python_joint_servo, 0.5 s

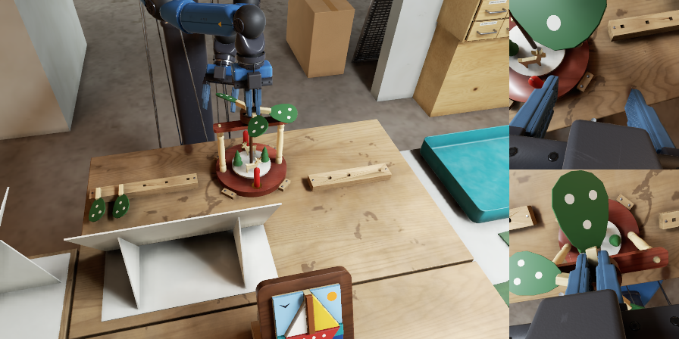R joints -44 52 52 -6 -96 36, 572 220 1120, 17 2 -99, 11 -99 0, 11. L joints -15 -26 129 1 -61 -1, 412 127 1020, 64 -18 -74, -27 -96 0, 78. Torso joints 830. Base. Camera 1407 154 1735, -71 6 -71, 8 100 0
right.servo_j([-0.759, 0.910, 0.902, -0.103, -1.674, 0.632])
right.gripper.move(0.011)
left.servo_j([-0.255, -0.448, 2.246, 0.011, -1.068, -0.016])
left.gripper.move(0.078)
torso.move(0.830)
base.move(0.000, 0.000, 0.000)

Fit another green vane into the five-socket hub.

right.servo_j([-0.760, 0.901, 0.880, -0.103, -1.643, 0.635])
right.gripper.move(0.000)
